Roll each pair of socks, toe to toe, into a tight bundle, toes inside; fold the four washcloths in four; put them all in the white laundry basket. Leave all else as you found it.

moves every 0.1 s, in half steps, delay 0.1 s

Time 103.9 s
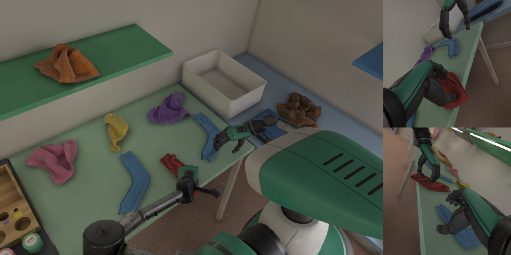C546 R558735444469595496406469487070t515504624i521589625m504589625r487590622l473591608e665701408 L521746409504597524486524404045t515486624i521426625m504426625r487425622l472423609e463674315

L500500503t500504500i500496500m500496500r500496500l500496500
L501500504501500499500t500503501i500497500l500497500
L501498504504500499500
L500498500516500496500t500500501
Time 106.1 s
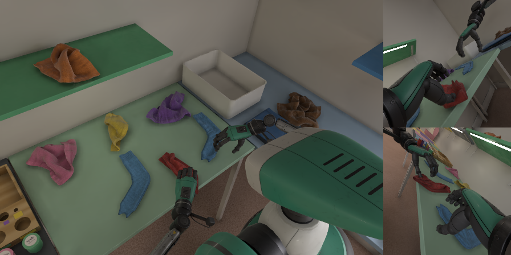C546 R558735444469595496406469487070t515504624i521589625m504589625r487590622l473591608e665701408 L521743407511567573490574434048t515484624i521421625m504420625r487423622l472421609e471706286

L499504496496500501500r500502500
Lt500497500i500504500m500505500l501502500
L500504497497500500500t500496500r500504500l501504500
L499504496496500501500t500496500i500504500
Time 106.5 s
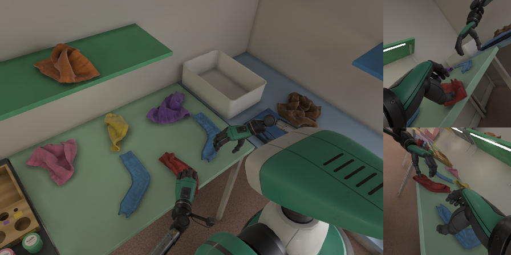C546 R558735444469595496406469487070t515504624i521589625m504589625r487590622l473591608e665701408 L521743406511569572490573432043t515481624i521423625m504423625r487426622l472424609e471705285

L499504496496498501500t500496500i500504500m500505500r500505500l500505500
L500504497496498501500t500497500i500504500m500505500
L500504497497500500500t499497500i500504500m500505500r500505500l500505500
L500504497497500500500t499497500i500504500m500505500
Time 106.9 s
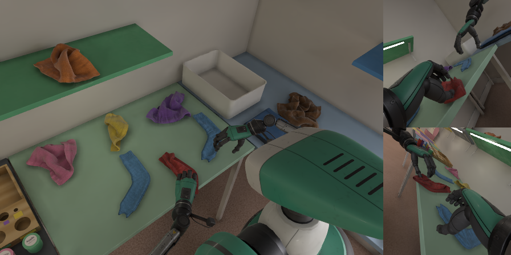C546 R558735444469595496406469487070t515504624i521589625m504589625r487590622l473591608e665701408 L520745405510571570490570430030t516475624i521429625m504430625r487431622l473429609e470704286

L497504497496500501500t500497500i500504500m500505500r500505500l500505500
L497504497496500501500t500497500i500504500m500505500
L499504496496500501500t500497500i500504500m500505500r500505500l500505500
L502504496t500497500i500504500m500505500
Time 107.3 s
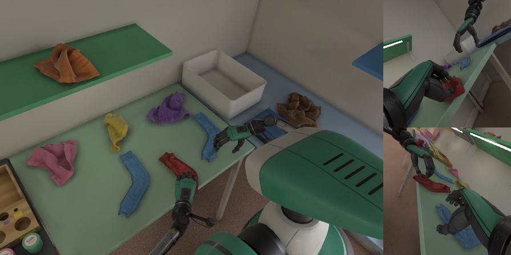C546 R558735444469595496406469487070t515504624i521589625m504589625r487590622l473591608e665700408 L520745405509573568490568428021t515471624i521434625m504436625r487437622l472434609e470703286

L500502497493500501500t500498500i500504500m500503500
L500502500483500502500t500498500i500504500
L500500503473500503500t500498499i500502499m500501499r500504500l500504500
L501500504469500505500t500492498i500504499m500503499r500505500l500505500
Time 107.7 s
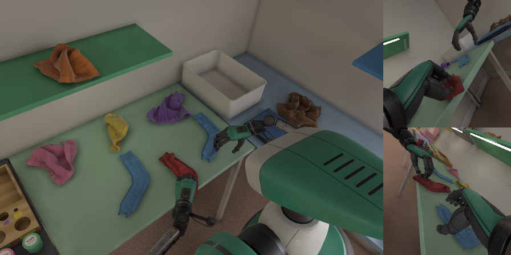C546 R558735444469595496406469487070t515504624i521589625m504589625r487590622l473591608e665701408 L520746404509577563490563423012t516466624i521439625m504440625r487440622l473438609e468700288

L503500503469502505500t501488496i500506498m500505498
L503500503469502505500t501490497
L500500503470500506500l500501500
L500500503469500505500t500498500m500501500r500501500l500501500e491438558
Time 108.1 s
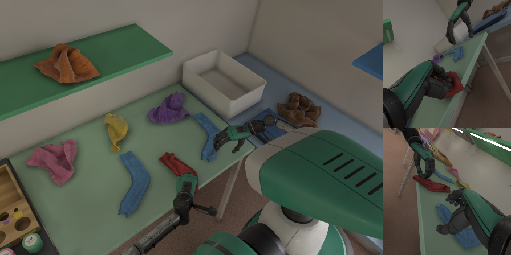C546 R558735444469595496406469487070t515504624i521589625m504589625r487590622l473591608e665701408 L520747404507589544488545411000t516456621i521444624m504445623r487445622l472443609e463689298

L500500503469500505500t500500501i500501500l500502500
L501500504469500505500t500501501m500500501r500501500
L503502503469500505500t500503501i500500501r500502499
L503502503469500505500t499504502l500501500
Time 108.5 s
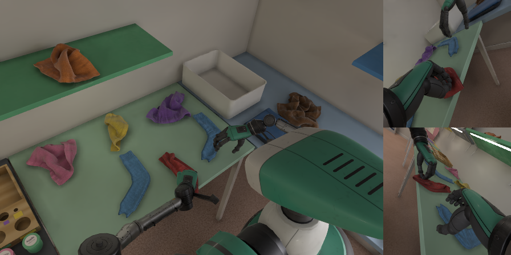C546 R558735444469595496406469487070t515504624i521589625m504589625r487590622l473591608e665701408 L520747404503597523487524404000t516456621i521444624m504446624r487446622l472444609e462677310

L500500503473500506500t499504502i500499501l500501500
L500500500484500504500t499504502m500500501r500502500l500502500
hold
Lm500501500l500502500
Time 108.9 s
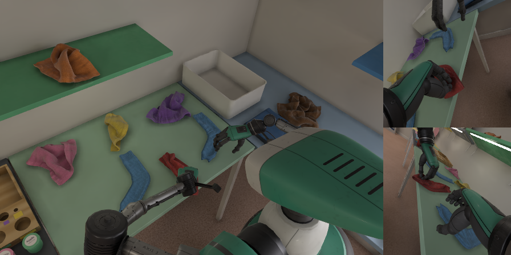C546 R558735444469595496406469487070t515504624i521589625m504589625r487590622l473591608e665701408 L520748404500600506486505401000t515460623i521444625m504446624r487448621l472446609e464669319

Lm500501500r501502500
L501500501494500500500r500501500
L501498501483500502500t500503500i500499500m500498500r500498500l500497500
L501496501474500505500t500505501i500497501m500495501r500492500l500495500
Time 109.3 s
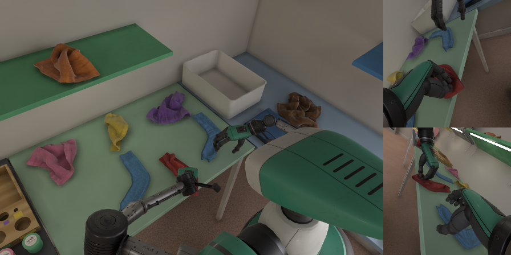C546 R558735444469595496406469487070t515504624i521589625m504589625r487590622l473591608e665701408 L520748404500600504486504401001t515461624i521444625m504446625r488450622l472448609e464668319

L500496500469500505500t500505501i500496501m500494501l500492500
L500496500469500505500t500505500i500496500m500495500r500492500l500493500
L501496501469500505500t500503500m500496500l500494500
L501498501469500505500i500498500m500496500r500497500l500496500
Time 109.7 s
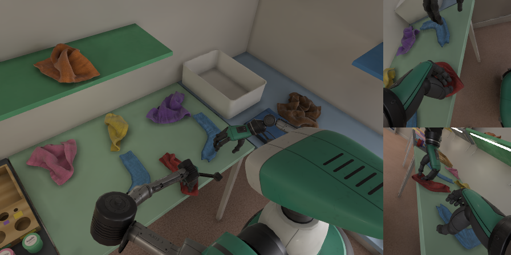C546 R558735444469595496406469487070t515504624i521589625m504589625r487590622l473591608e665701408 L520747404498598483487483402010t515466624i521440626m504441625r487442621l472440609e468661328

L503498500469500505500i500498500m500498500r500498500
L501498499474500505500t500503500i500496500m500496500r500497500l500497500
L500500492r500497500
L498500486501500499500t500504500i500495500m501495500r500496500l500496500
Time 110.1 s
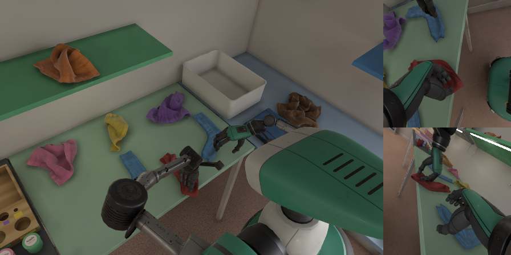C546 R558735444469595496406469487070t515504624i521589625m504589625r487590622l473591608e665701408 L520746403495592462488462409015t515468624i521437625m504438625r487438621l472436609e473660336

L496500484507500499500t500503500i500495500m501495500r500497500
L496500484508500500500t500504500i500494500m501494501r500496500l500495500
L496502484508500500500t500504500i500495500m500494501r500496500
L498502486509500497500t500505500i500494500m500494501r500495500l501495500
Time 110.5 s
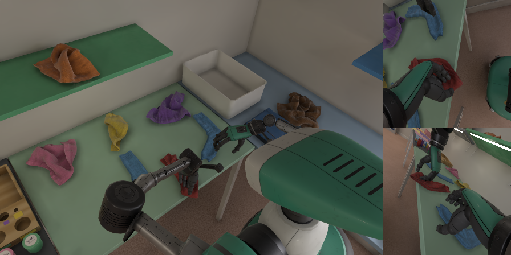C546 R558735444469595496406469487070t515504624i521589625m504589625r487590622l473591608e665701408 L520746400495593465487464407025t515472624i521432625m505432625r487433621l472432609e471659333

L498502486507500499500i500495500m500494500
L496502484507500499500t500505500i499494500m500493500r500496500l500496500
L496502484507500499500i499495500r500497500l500497500
L496502484507500499500t500505500i499494500m499494500r500495500l500495500
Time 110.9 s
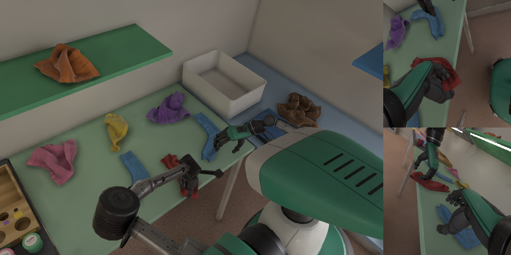C546 R558735444469595496406469487070t515504624i521589625m504589625r487590622l473591608e665701408 L519746398496596471487470405036t515477624i521426625m505426625r487428621l473426609e468659328

L498502483507500499500
L498502483507500499500t500505500i500495500m499494500r500495500l500495500
L496502484506500497500i500496501r500497500
L496502487506500497500m500497501
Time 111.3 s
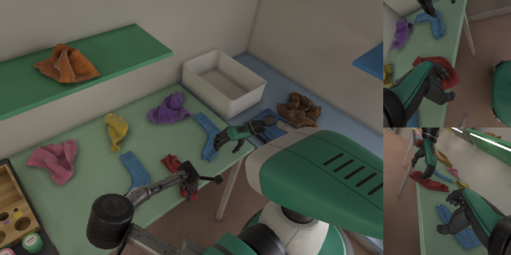C546 R558735444469595495406469487070t515504624i521589625m504589625r487590622l473591608e665701408 L519746395496597477487476404047t515482624i520420625m504420625r487423621l473421609e466659323

L497502491i501500501m500500501
L499502496i501502500m501501501
Li501503500m501502500
Li500503500m501502500
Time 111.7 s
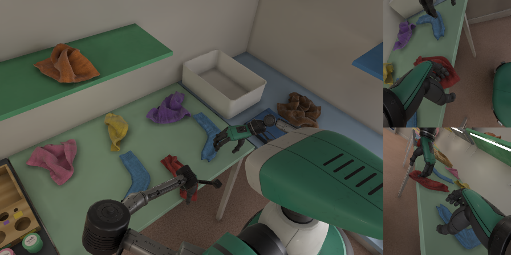C546 R558735444469595496406469487070t515504624i521589625m504589625r487590622l473591608e665701408 L519746393497598480486480403052t515485624i521418626m504418625r487421621l472419609e465660320

Lm500502500
L500504497508500500500i500502500m500502500
L499506496520500498500m500502500
L499508496528498495500
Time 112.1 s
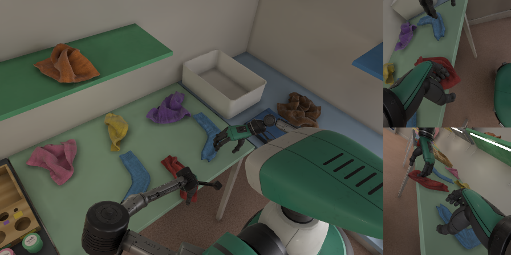C546 R558735444469595495406469487070t515504624i521589625m504589625r487590622l473591608e665701408 L519747393497599484486484402048t515485624i521421626m504421625r487421621l472419609e464660320

L500510494530500494500i499501500
L500510494530500494500i499500500
L499510496528500495500
L499510496528500495500m499500501
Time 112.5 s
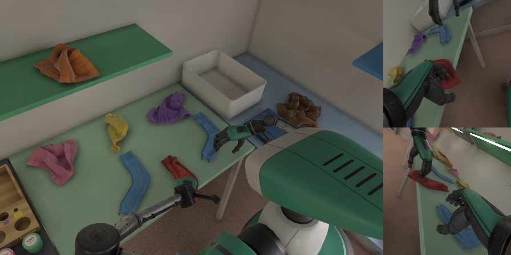C546 R558735444469595496406469487070t515504624i521589625m504589625r487590622l473591608e665701408 L519748392501600505486506401047t515485624i521423626m504422625r487421621l472419609e461668310

L499512496530500494500i500499500m499499501
L500512494531500495500
L499512496531500495500i500499500
L497512497530498494500i500499500
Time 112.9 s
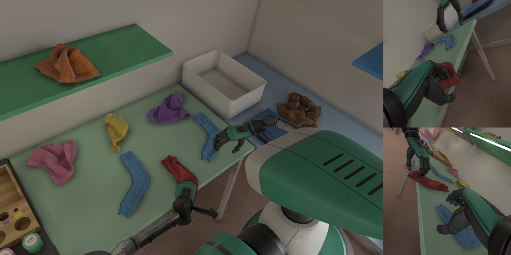C546 R558735444469595496406469487070t515504624i521589625m504589625r487590622l473591608e665701408 L519750392503596527486527405047t515485624i521422626m503422625r487421621l472419609e460679298

L499512499530498494500m500498500
L500510500530500494500m501498500
L500510500531500495500e521548455
L497510500531500495500
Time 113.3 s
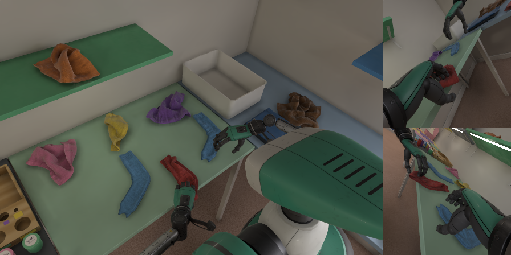C546 R558735444469595495406469487070t515504624i521589625m504589625r487590622l473591608e665701408 L519752393507588547488548413049t515485624i521421625m504421625r487421621l472419609e463690287

L497510500531500495500
L499512499530498494500m500501500
L500510500530498494500
L500510500531500495500
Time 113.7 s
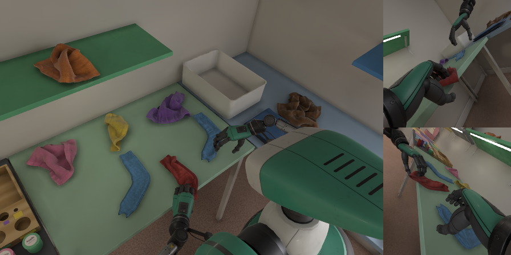C546 R558735444469595496406469487070t515504624i521589625m504589625r487590622l473591608e665700408 L519754393509575565490566425049t515485624i521421625m504421625r487421621l472419609e469700278

L500512500531500495500
L500508500521500496500
hold
hold
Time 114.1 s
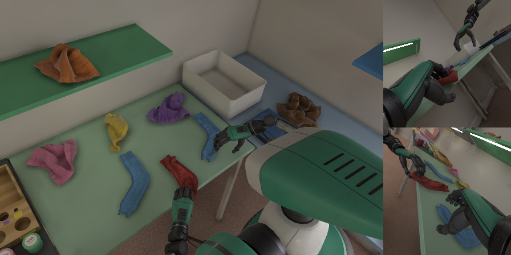C546 R558735444469595496406469487070t515504624i521589625m504589625r487590622l473591608e665700408 L519755393511562578492578438048t515485624i521421625m504421625r487421621l472419609e473706277

hold
Lm499501500
Lt500499500i500501500r500504500l500503500
L501498501t501494500i500503500m500502500r500506500l500506500
L500496503t500496500i500504500m500504500r500503500l500503500
L500494503t500497500i500502500m500502500r500504500l500504500
L500496503t500501500i500501500m500501500r500501500l500501500
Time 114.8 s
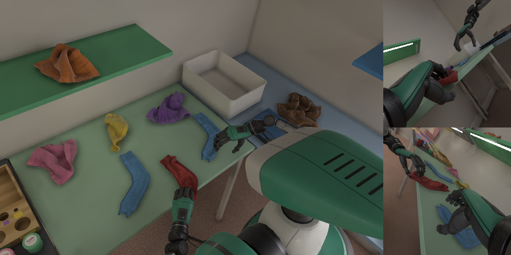C546 R558735444469595496406469487070t515504624i521589625m504589625r487590622l473591608e665700408 L519755394511562577492578438043t515481624i521423626m504423625r487425622l472424609e473706277

L501496501t500501500i500501500m500501500r500503500l500503500
L501496501t500495499i500504499m500502499r500503500l500503500
L500494503t500497500i500504500m500504500
L500494503503500500500t500496500i500505500m500505500r500504500l500503500
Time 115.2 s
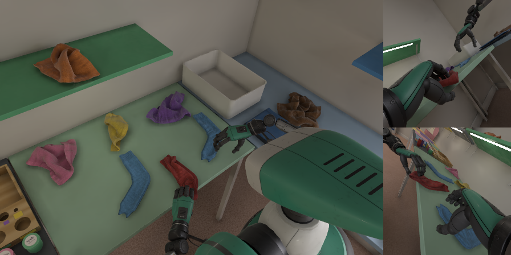C546 R558735444469595496406469487070t515504624i521589625m504589625r487590622l473591608e665700408 L519754394511562577492578438040t515481624i521425625m504425625r487428622l472426609e473706277

L500496503t500497500
L501496501500500500500t500496500i500505500m500505500r500504500l500504500
L501494501i500505500m500505500
L500496503t500497500i500505500m500505500r500504500l500504500
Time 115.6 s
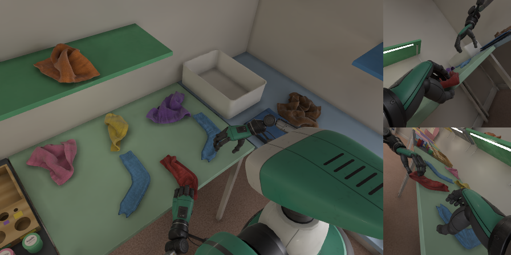C546 R558735444469595496406469487070t515504624i521589625m504589625r487590622l473591608e665700408 L519753395511562578492579439030t515476624i521431625m504430625r487432622l472430609e473706277

L500496503t500497500i500504500m500505500l500503500
L500494503t500497500i500505500m500505500r500504500l500504500
Lt500497500m500504500
L499496501t500496500i500505500m500505500r500504500l500504500
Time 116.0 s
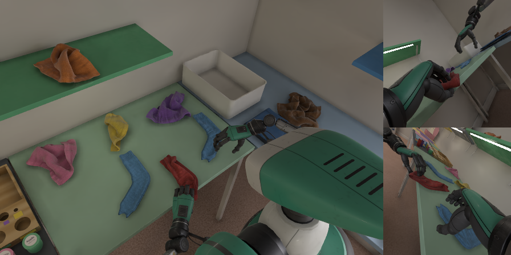C546 R558735444469595496406469487070t515504624i521589625m504589625r487590622l473591608e665700408 L519752396511562578492579439021t515472624i521436625m504436625r487436622l472434609e473706277

L500494503t500496500
L500494503t500496500i500505500m500505500r500505500l500505500
L501494501t500496501
L501496501t500496500i500506499m500506499r500505500l501506500
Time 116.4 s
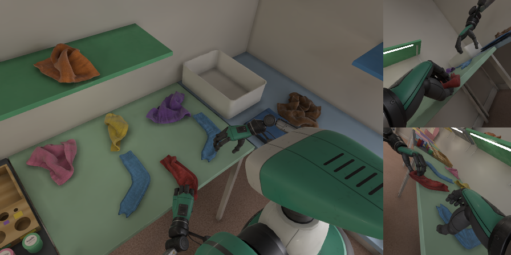C546 R558735444469595496406469487070t515504624i521589625m504589625r487590622l473591608e665700408 L519751396511562578492579439012t515468624i521441626m504441626r487441622l472439609e473706277

L500496503t500495500i500506500m500506500r500505500l501506500
L500496503t500493500i500506500m500506500r500505500l500506500
Li500507499m500506499r500506500l500506500
Lt500491499i500508498m500508499r500506500l500505500
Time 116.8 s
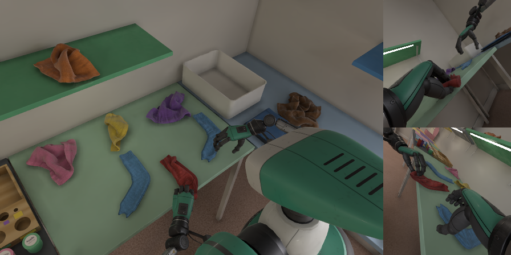C546 R558735444469595496406469487070t515504624i521589625m504589625r487590622l473591608e665700408 L519750397511562578492579439005t515466625i521445627m504446627r487447622l472446610e473706277

L500500500t500491497m501505498
Lt500486496i499509497m501505498
Li499509497m501505497
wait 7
L500498497
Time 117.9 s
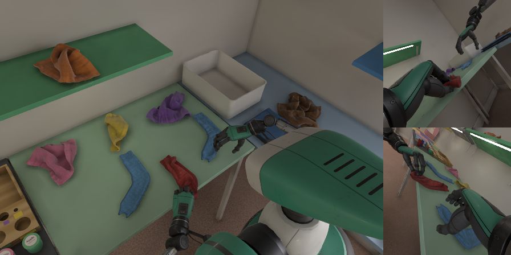C546 R558735444469595496406469487070t515504624i521589625m504589625r487590622l473591608e665700408 L519750397511562578492579439003t516466626i521447626m504448627r487452622l472451610e473706277

L502494496497500500500t500484495m500506497
L502494496496500501500t500486496
L502494496493500501500
L501492499486500502500t500486496
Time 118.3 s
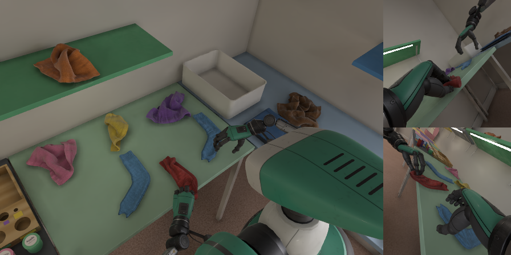C546 R558735444469595496406469487070t515504624i521589625m504589625r487590622l473591608e665700408 L519749396510564577491577437003t516466626i521447626m503448627r487452622l472451610e473705277

L500490500479500504500t500485496i499509497e484478507
L500488503473498503500
L501490501472498505500t500484496i499510497
L504490502472500505500t500483495
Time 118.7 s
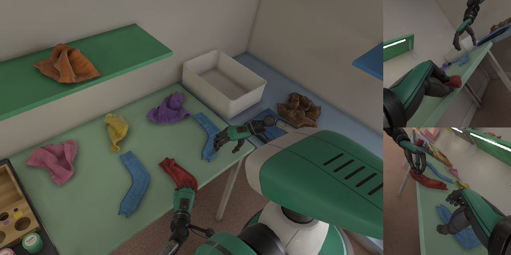C546 R558735444469595496406469487070t515504624i521589625m504589625r487590622l473591608e665701408 L519747396509575565491566425002t516466626i521448626m503449626r487452622l472451610e470701278

L503490500470500503500t501482494i499510496
L501492501470498503500t501482494i499511496m501506497
L501492501472498505500t501480493i498512495
L503492503472498505500t501479493i498513495m501507497
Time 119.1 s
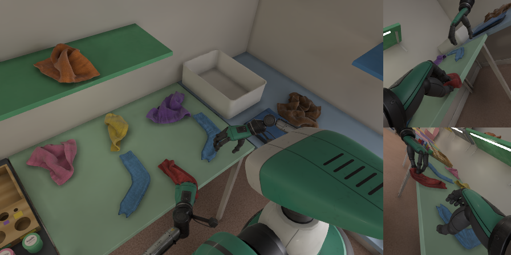C546 R558735444469595496406469487070t515504624i521589625m504589625r487590622l473591608e665700408 L520746395506587549490549413002t516465626i522447626m503449626r487452622l472451610e465693285

L503492503470498503500
L503492503467498503500
L503490503467496503500
L503490506466494502500
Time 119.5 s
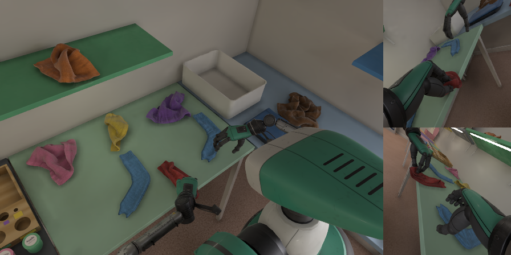C546 R558735444469595496406469487070t515504624i521589625m504589625r487590622l473591608e665700408 L520744396503596529491529405002t516465626i522447626m503449626r487452622l472451610e461684295

L504492507466494502500e501454562
L505492506466494502500
L504492504467494503500
L503490506467496503500
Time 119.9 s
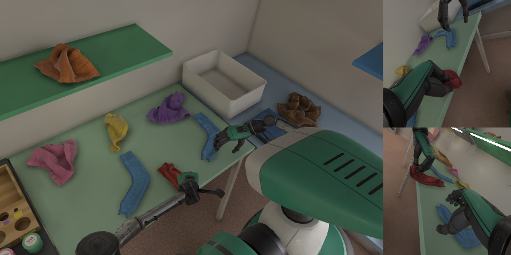C546 R558735444469595496406469487070t515504624i521589625m504589625r487590622l473591608e665700408 L521743396501600505495505400001t516465626i522447626m503449626r487452622l472451610e461675308

L504490507466496502500
L504492507466494502500
L504494507467494503500
L503496509467494500500
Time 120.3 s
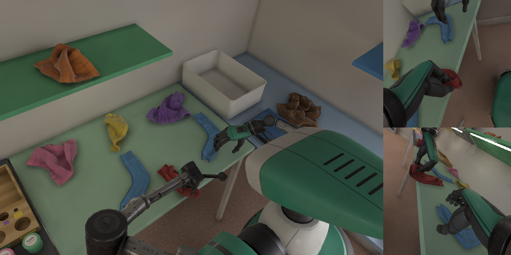C546 R558735444469595496406469487070t515504624i521589625m504589625r487590622l473591608e665700408 L521741397500598480499480402001t516465626i522447626m503449626r487452622l472451610e464669319

L502498511469492499500e522486547
L502498511470490498500
L501500513470490498500
L501500513470492498500
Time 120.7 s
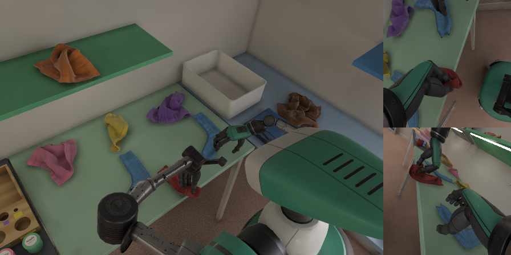C546 R558735444469595496406469487070t515504624i521589625m504589625r487590622l473591608e665701408 L521741398504591458504458409001t516465626i522447626m503449626r487452622l472451610e469667330

L501500513470492498500
L501502513472492499500
L501502513472490499500
L501502513470490498500
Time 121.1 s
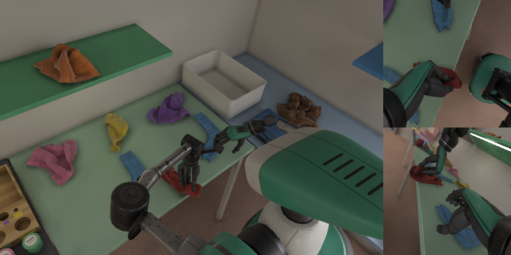C546 R558735444469595496406469487070t515504624i521589625m504589625r487590622l473591608e665701408 L522741400508579440509439421001t515465626i522448626m503449626r487452622l472451610e475669338

L502502514472492499500
L502504514480492499500
L500506514492492500500
L497506514496492498500
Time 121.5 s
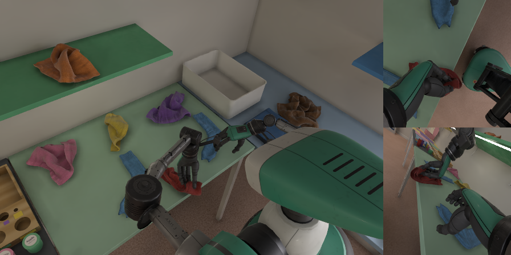C546 R558735444469595496406469487070t515504624i521589625m504589625r487590622l473591608e665701408 L522741403514568428513426434001t515465626i522448626m503450626r487452622l472451610e482671346

L497506514496492498500
L498508515497492500500
L501508516497494500500
L500504508497496500500
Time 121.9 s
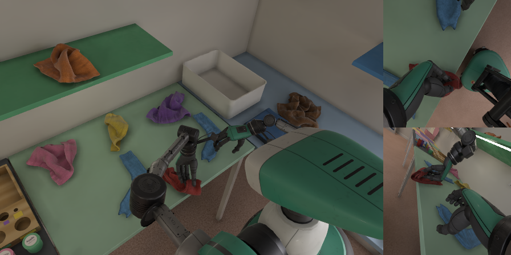C546 R558735444469595496406469487070t515504624i521589625m504589625r487590622l473591608e665701408 L522743406519565427516424436001t515465626i522448626m503450626r487452622l472451610e485673349

hold
hold
hold
L500500500514500503500
